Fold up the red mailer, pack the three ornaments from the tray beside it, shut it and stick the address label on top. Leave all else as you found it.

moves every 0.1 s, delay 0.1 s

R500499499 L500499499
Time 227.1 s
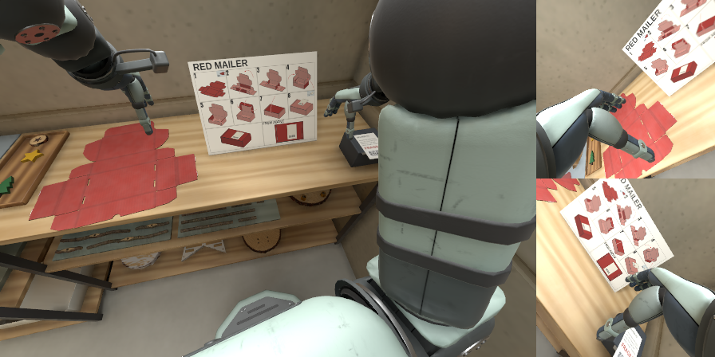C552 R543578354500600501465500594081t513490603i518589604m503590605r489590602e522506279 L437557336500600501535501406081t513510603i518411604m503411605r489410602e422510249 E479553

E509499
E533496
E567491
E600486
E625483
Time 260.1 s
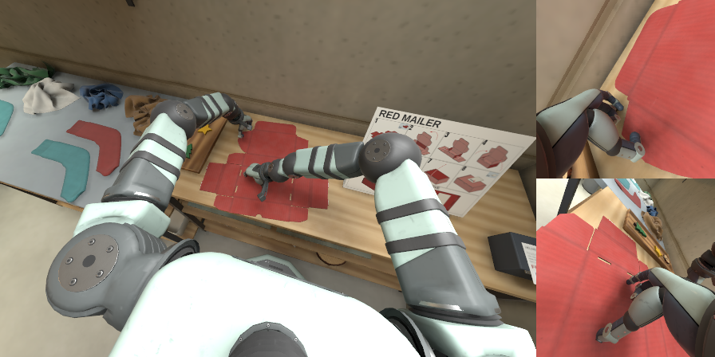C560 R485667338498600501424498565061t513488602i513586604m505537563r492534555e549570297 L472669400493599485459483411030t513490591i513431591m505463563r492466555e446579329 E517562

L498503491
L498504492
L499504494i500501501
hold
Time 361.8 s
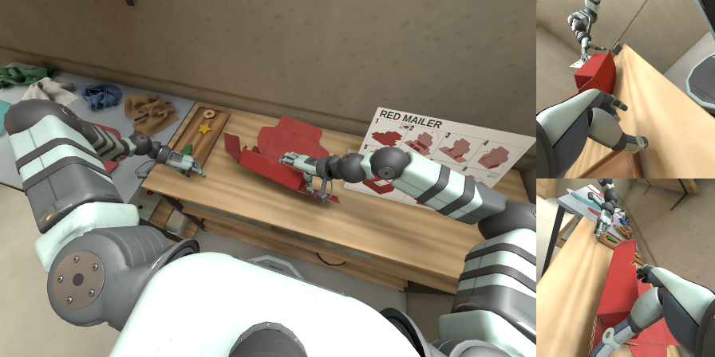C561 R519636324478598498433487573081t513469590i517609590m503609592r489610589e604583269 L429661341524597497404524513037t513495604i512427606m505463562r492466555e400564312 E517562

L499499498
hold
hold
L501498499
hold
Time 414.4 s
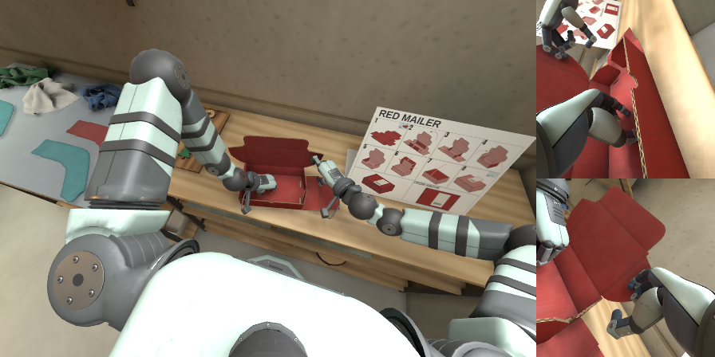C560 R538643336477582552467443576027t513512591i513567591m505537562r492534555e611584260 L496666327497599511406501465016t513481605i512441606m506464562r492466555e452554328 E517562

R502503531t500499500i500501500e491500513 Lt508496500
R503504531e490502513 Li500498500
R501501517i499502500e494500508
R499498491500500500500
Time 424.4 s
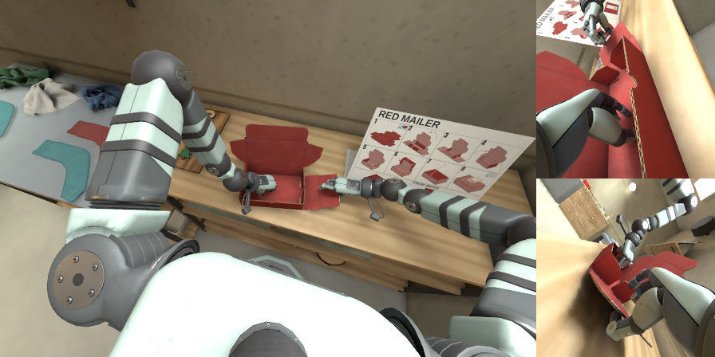C560 R550658322456587523414452517030t513510591i513568591m505537562r492534556e610581263 L496667327496599511407501464013t513479604i513443605m506464562r492466555e452554328 E517562

R482475501500500504500 Li499488501
R479477502500500504500
R476480502501500504500 Lt503503501i499487501
R474482503501500504500
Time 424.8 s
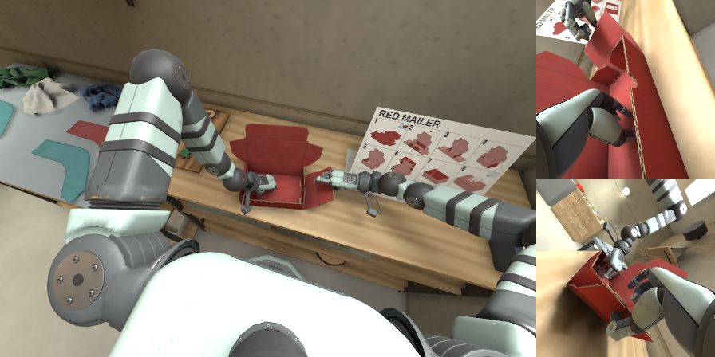C560 R542647323451584524417447517030t513510591i513568591m505537562r492534556e611577261 L496666327496599511407501464013t513479604i513443605m506464562r492466555e452554328 E517562

R474486502501499504500
R475489502500499503500
R477493502500500503500 Lt502504501
R479495502 Li498487501
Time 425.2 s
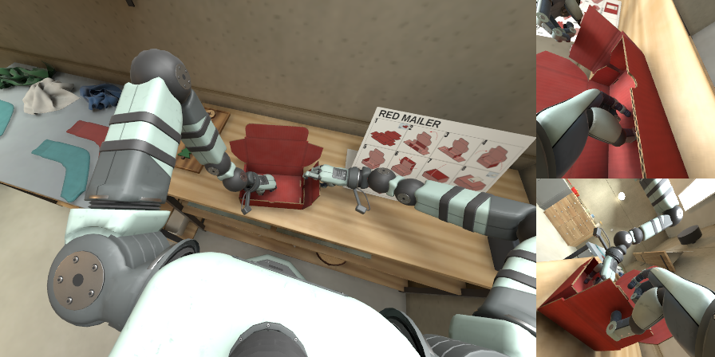C560 R532642324447581524420443516030t513510591i513568591m505537562r492534556e610576264 L496666327496599511407501464013t513479604i513442605m506464562r492466555e452554328 E517562

R487498502
R495499501 Lt502505501i498486501
Li499487501
hold
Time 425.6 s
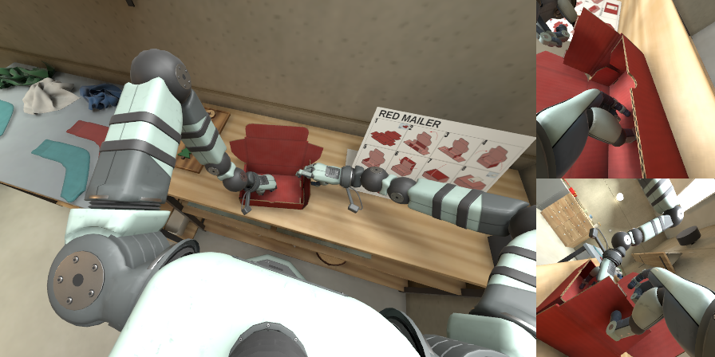C560 R527641325446580525420442516030t513510591i513568591m505537562r492534556e608576266 L496666327496599511407501464014t512479604i512442605m506464562r492466555e452554328 E518562

R498500500500500501500
R492500501500500502500
R486500502501500504500t500501499 Lt502505501
R482503502501500505500
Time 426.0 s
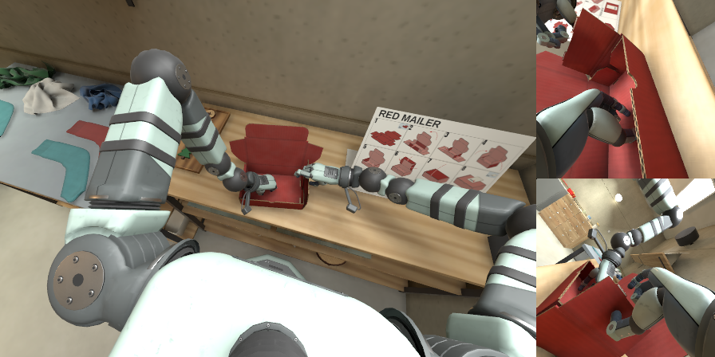C560 R525640325444579525422440515030t513510591i513568591m505537562r492534556e608577267 L496666327496599511407501464014t513479604i512441605m506464562r492466555e452554328 E517562

R482506502501500505500 Lt503506501
R485508502501500505500
R490509501501500504500
R506506500500500500500t500499500
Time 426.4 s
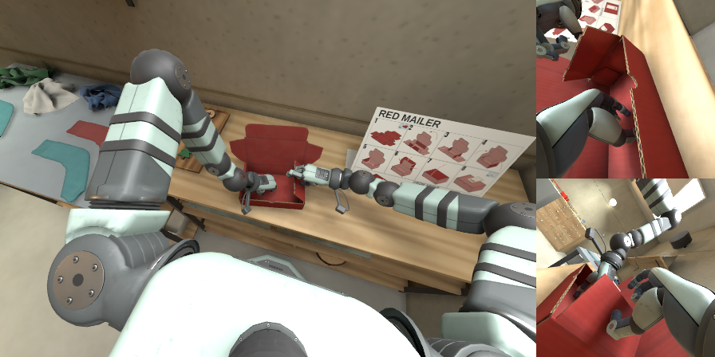C560 R519643326439574526426434514028t513512590i513568591m505537562r492534556e604582270 L496666327497599511407501464015t513479604i512441605m506464562r492466555e452554328 E517562

R523503498499500495500e510493490
R536502497499500493500 Li500488501
R541502497499500492500m500500501
R545502497498500492500 Lt502506501
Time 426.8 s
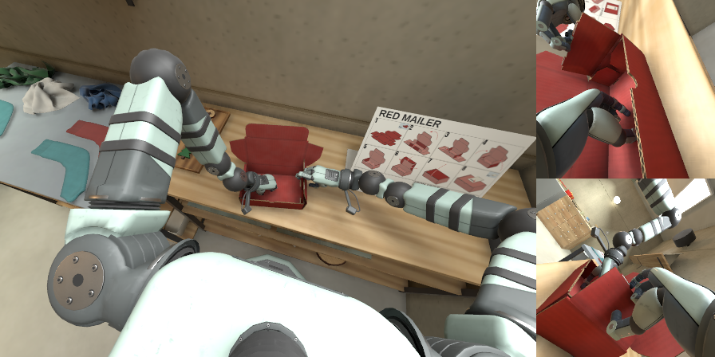C560 R530644325444579525422439515029t513511590i513568591m505537562r492534556e608581266 L496666327497599511407501464015t513479604i513441605m506464562r492466555e452553328 E518562

R547501497498500492500
R550499496498500493500
R551498496499500493500 Lt502507501i499488501
R546499497499500495500
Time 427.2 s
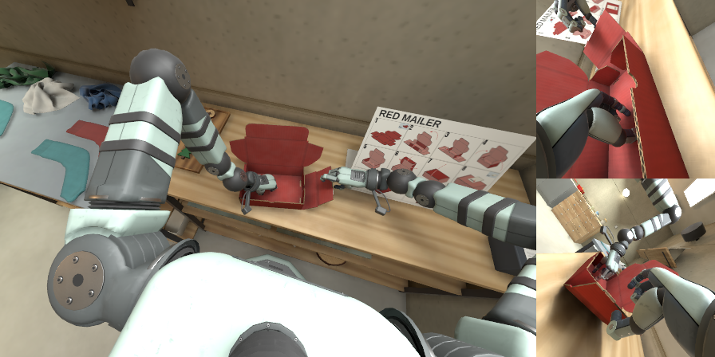C560 R550644323453585523416448517029t513511590i513568591m505537563r492534556e613573259 L496666327497599511407501464015t513479604i513441605m506464562r492466555e452554328 E518562

R537500498499500496500
R521501499
R507501499
hold
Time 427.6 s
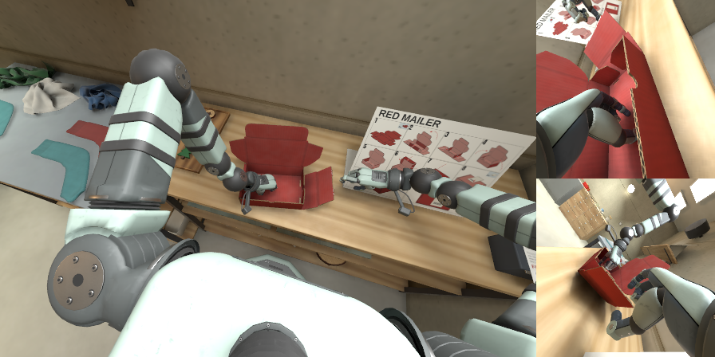C560 R563644321456587523414452517029t513511590i513568591m505537563r492534556e615570255 L496666327497599511407501464015t513480604i513441605m506464562r492466555e452554328 E517562

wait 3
R498500501
Li499489501
R498500501
hold
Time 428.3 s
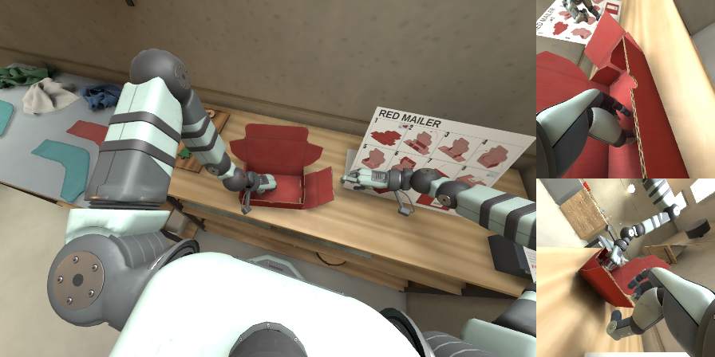C560 R563644321457587523414453517029t513511590i513568591m505537563r492534556e615570255 L496666327497599511407501464015t513480604i513441605m506464562r492466555e452554328 E517562

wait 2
Rt500499501i500500502
Rt501496506i499505508
Rt502490512i499513513
Rt499483512i500516511
Rt500483507i501512505 Lt502506502
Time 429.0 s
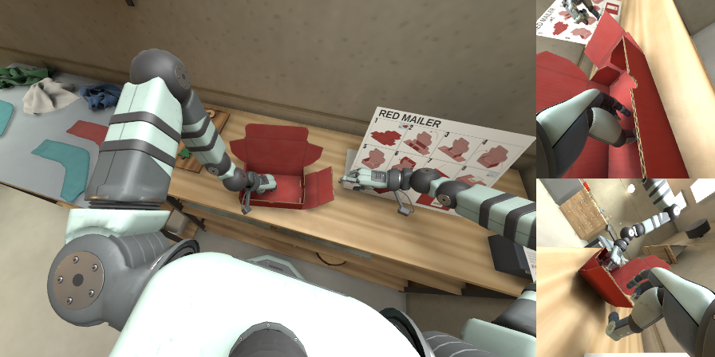C560 R563644321457587523414453517037t514507597i512575599m505537563r492534556e615570255 L496666327497599511407501464015t513480604i513441605m506464562r492466555e452554328 E517562

Ri501507500
Rt500495499
Li500493500
Rt499499500 Li500496500
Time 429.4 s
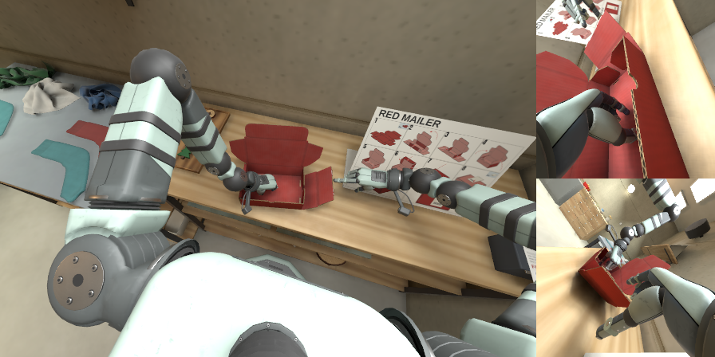C560 R563644321457587523414453517060t514490604i513588604m505537563r492534556e615570255 L496666327496599511407500464018t512480605i512436606m506464562r492466555e452553328 E518562

R504501502497496501500t499507501i500496501 Li500497500
R514503504493490502500t499511501i500492501 Lt502505500i501500500
R515510505492488504500t500513501i500490501 Li500501500
R508518505493491506500 Li500503500
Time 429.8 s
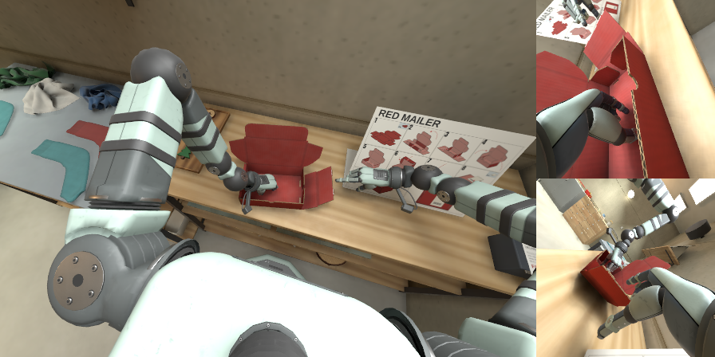C560 R566645322454587516413452513054t513494604i513584605m505537563r492534556e613571258 L496666327496599511407500464019t512480605i512434606m506464562r492466555e452553328 E518562

R497523503496494506500i500494500 Li500503500
R488522502499497505500t500505499i500498501 Li501504500
R481516501500500504500t500513498i500500502m500500499r500500499 Li501505500
R477508502500501503500t500495499i500505500r500500499 Lt503502501i501506500
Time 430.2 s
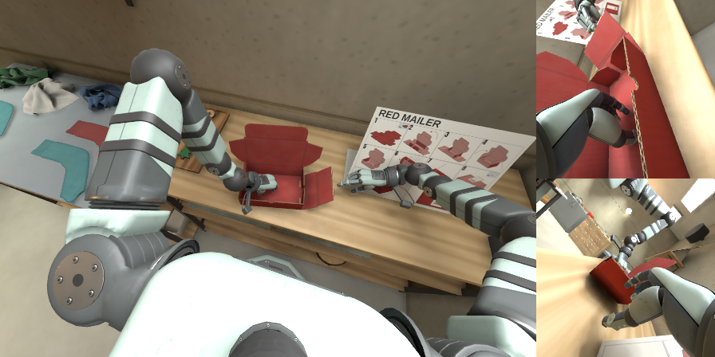C561 R566653323445584505417445508040t513505605i513576605m505537563r492534556e608583264 L496666327497599511407501464020t512482605i512436606m506464562r492466555e452553328 E517562

R476498502t500496500i500499499r500499500 Lt503501501i501507500
R475489502500500501500t499495500r500500501 Li501508499
R475483502i500494499 Lt503500501
R475481502t501519498i501489501m500500499r500501499 Lt503500500i502509498
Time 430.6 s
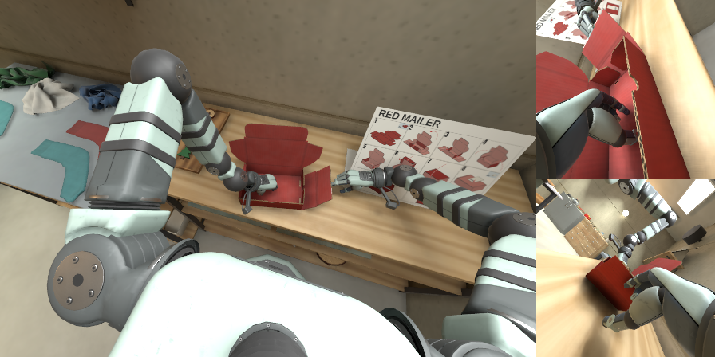C560 R556653324443582506419443509040t513504605i513576606m505537562r492533556e606584266 L496666327497599511407501464020t512482605i512437606m506464562r492466555e452553328 E517562

R474483502500500501500t502534493i502471497m500500497r500500497e501492501 Lt503500500i501507499
R472486502500500502500t503536491i503468494
R471490502500500503500t499485501i499511499m500500501r500500501 Li500502500
R471494503501500503500i498528500r500500502
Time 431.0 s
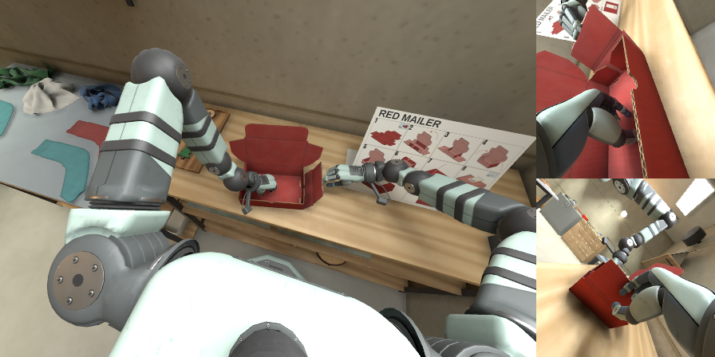C560 R546646325441581506420441509000t514532600i514550604m505537559r492534554e607580266 L496666327496599511407500464014t512481604i513444605m506464562r492466555e452553328 E518562

R472498503501500503500i497535500 Lt503500501i500501500
R474502502i499522497m500500501 Li500500501
R477507501500500502500i499513497m500500501 Li500499501
R480512502500500503500i500506499
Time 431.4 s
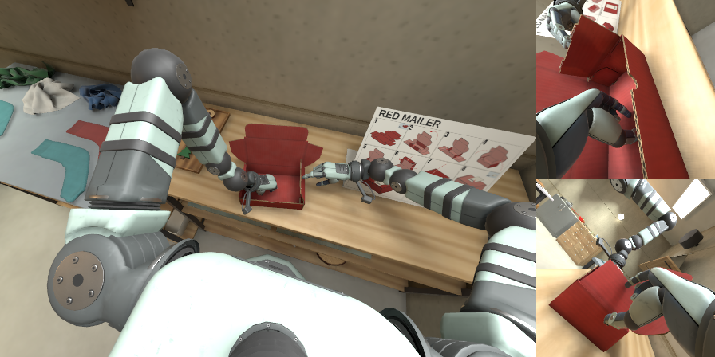C560 R534645326438579507422438508040t512506605i512581604m505537562r492534555e604582270 L496666327496599511407500464014t512481604i513445605m506464562r492466555e452553328 E517562

R484516502500500503500i500501500 Li499498500
R487520502500500504500i500497501 Li499497500
R495520501500500504500i500494501
R505518500500500503500i500491502 Lt504500501i500497501
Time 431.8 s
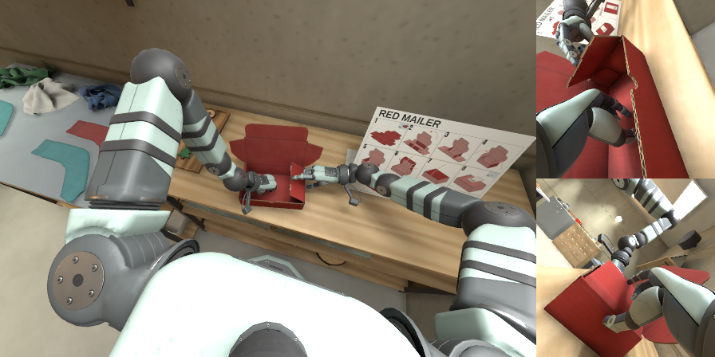C560 R528651327434575506425434508045t512505605i512587603m505537562r492534555e600590272 L496666327496599511407500464014t512480605i513444605m506464562r492466555e452553328 E517562

R509513499i500488502 Li500497501
Ri500488502 Li500496501
R501503500500500500500i501488502
Ri501488501 Lt504501500
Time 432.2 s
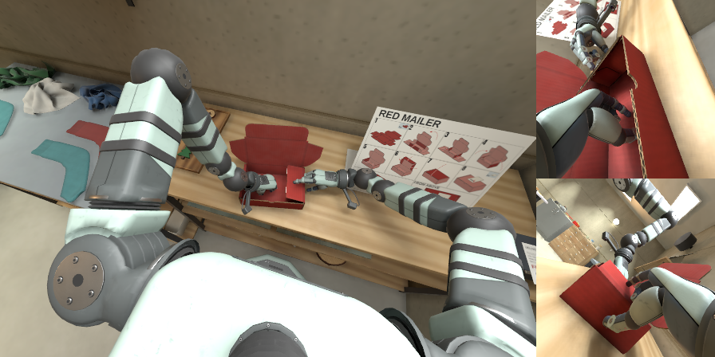C560 R529656326432573507427432507042t512505605i512580604m505537562r492534555e598595272 L496666327496599511407500464013t512479605i513443605m506464562r492466555e452553328 E517562

Ri501489501 Lt504502500i499495500
Ri501491500
hold
Lt504502501i499495501
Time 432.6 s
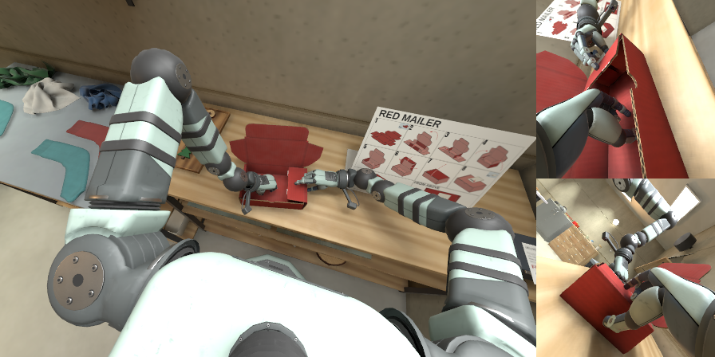C560 R529656326432573507428431507037t512505605i512572605m505537562r492534555e598595272 L496666327496599511407500464014t512479604i513443605m506464562r492466555e452553328 E517562

hold
Ri501497501 Li498494501
Ri501498501
R500500500500500499500t500501500i500497500 Lt504503501
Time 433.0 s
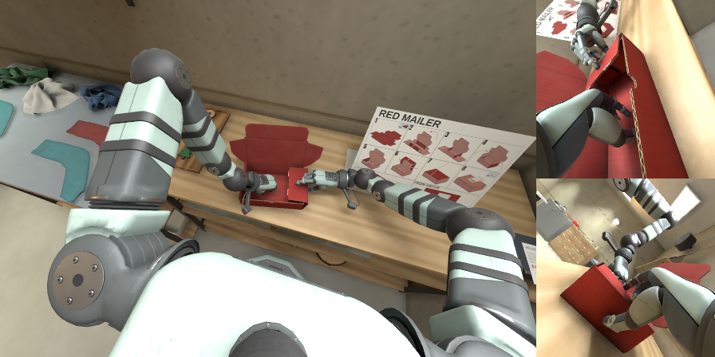C560 R530656326432573507427432507036t512505605i513571605m505537562r492534555e598595272 L496666327496599511407500465014t512479604i513443605m506464562r492466555e452553328 E517562

R498499500500500496500t501504500i500501500 Li499494502
R497498500499500494500
R497499500499500492500t500504500i500502500 Li499493502
R498500500499500491500t500504500
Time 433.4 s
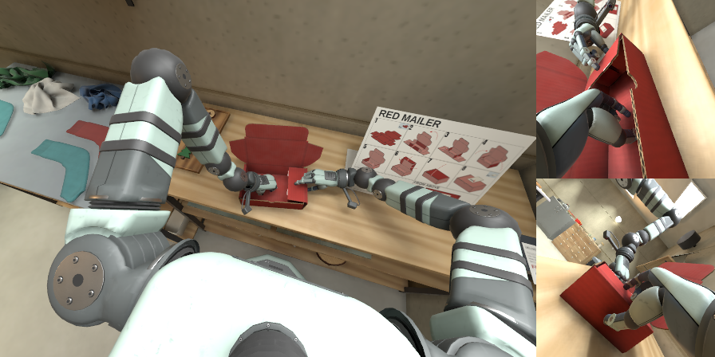C560 R529656326435576506424435508035t513507605i513572606m505537562r492534555e599592272 L496666327496599511406500465014t512480604i512443605m506464562r492466555e452553328 E517562

R498500500499500490500t500504500i500501500
R498499500499500490500t500504500 Li499491501
R497499500499500490500t500504500
R496500500499500490500i501500500 Li499490501
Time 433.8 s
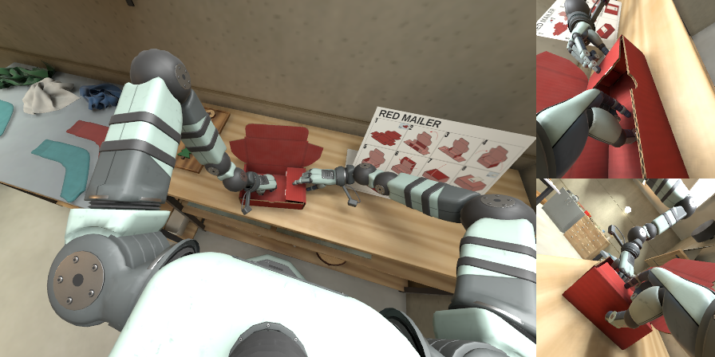C560 R529656326446584505416446509032t513512605i512575605m505537562r492534555e599585275 L496666327497599511406501465014t512480604i512444605m506464562r492466555e452554328 E517562

R495500501499500491500t500503500e497489505 Lt505503501
R496501501500500492500t500503500
R497502500500500493500t500503500 Li499490501
R499503500499500493500t500503500 Lt504503501i499489501
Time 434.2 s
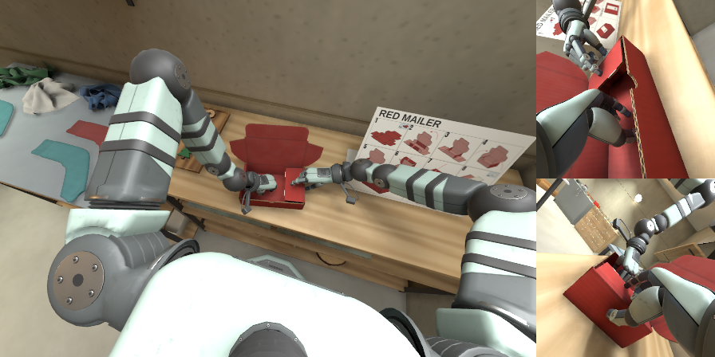C560 R528656327457590505410457510029t513515605i513575605m505537562r492534555e598579277 L496666327497599511406501465014t513480604i513443605m506464562r492466555e452554328 E518562

R500504500499500494500t500503500
R501504500499500494500t500503500
R501503500500500495500t500503500
R501502500500499495500t500503500i500499500 Lt504504501i500489500
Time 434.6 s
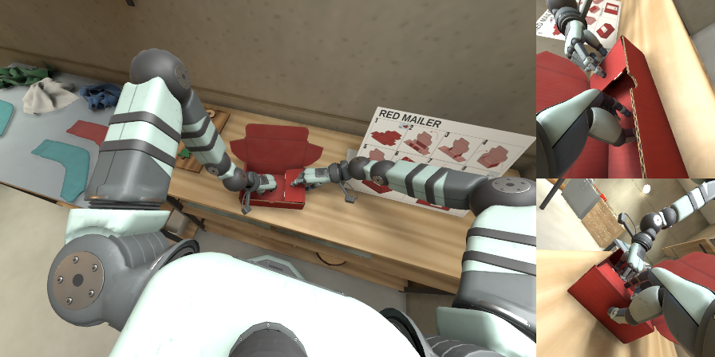C560 R528657326465594504407465510026t513518605i513576605m505537562r492534555e597576279 L496666327497599511406501465014t513479604i513443605m506464562r492466555e452553328 E518562

R502502500499499496500t500504500
R502502500499500497500
R502501500500501497500t499504500
R501500500500500497500t499504500 Li499496501
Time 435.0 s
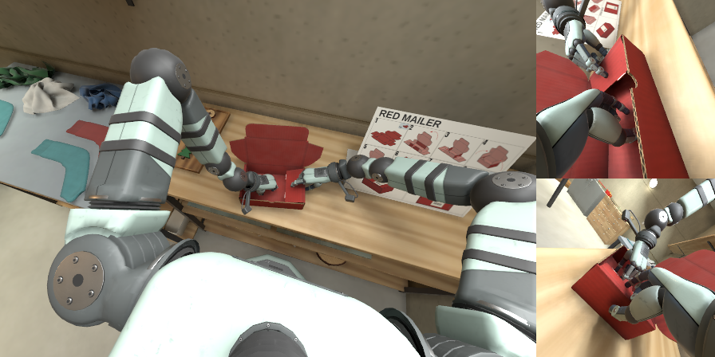C560 R529658326470595503405470510023t513522605i513578605m505537562r492534555e596574280 L496666327496599511407500464017t513479604i513436605m506464562r492466555e452553328 E518562

R501500500 Lt503505501i499497501
R501500500500500498500t500503500 Li499498501
Rt500504500 Li499499501
hold
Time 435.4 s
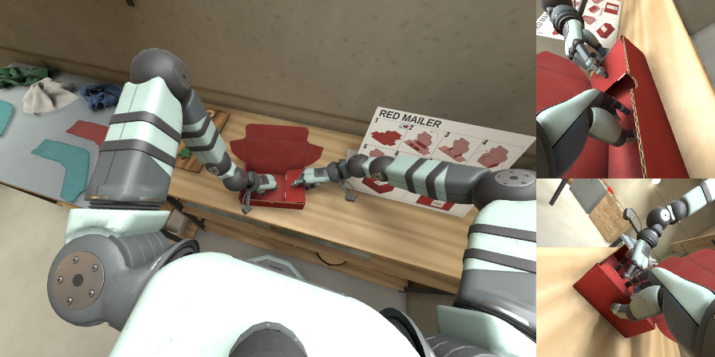C560 R530657326473596503404473510019t512526605i513579605m505537562r492534555e595572280 L496666327497599511407501465017t513480604i512437606m506464562r492466555e452553328 E518562

Rt500504500 Li500499501
Rt501506498i501489501m500500499 Li500499500
Ri505492501r500500499 Lt503503501i500499500
Ri505487501 Li500501500
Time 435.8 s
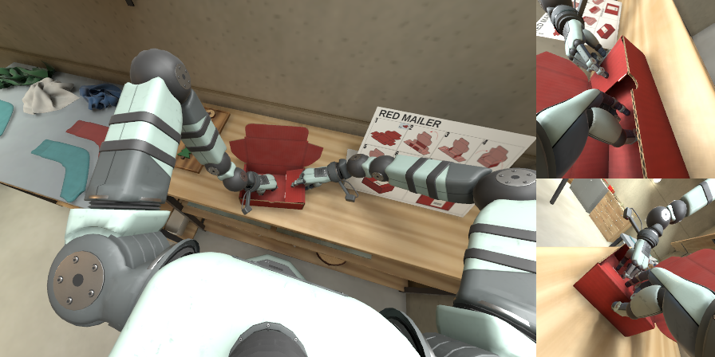C560 R530657326474596503404474510016t513529605i513578605m505537562r492534555e595572280 L496666327497599511406501465018t513481605i512439606m506464562r492466555e452554328 E517562

hold
Ri501490500 Lt503502501
Rt500505498i500493500 Li500502500
Rt501505498
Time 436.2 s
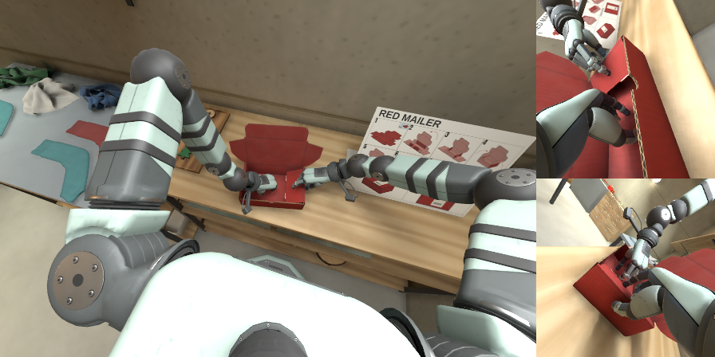C560 R530657326474596503404473510014t513529604i517574605m505537562r492534555e595572280 L496666327497599511407501464017t512481605i512439606m506464562r492466555e452553328 E517562

Li501503500
Lt503501501
Li501504499
Lt503501500
Li501505499
Lt502501500
Li500503500
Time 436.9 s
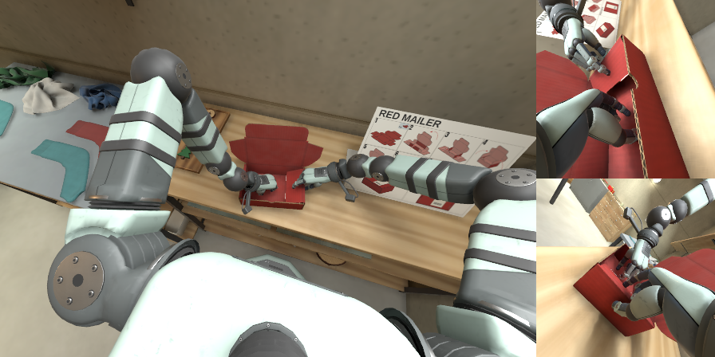C561 R530657326474596503404473510014t513529604i517574605m505537562r492534555e595572280 L496666327496599511407500464016t513481604i513441605m506464562r492466555e452553328 E517562

Rt500503499i497491500
R497501500500500498500
Rm500500499r500500499
R497501501t501505498i499493500
R498502501499500499500
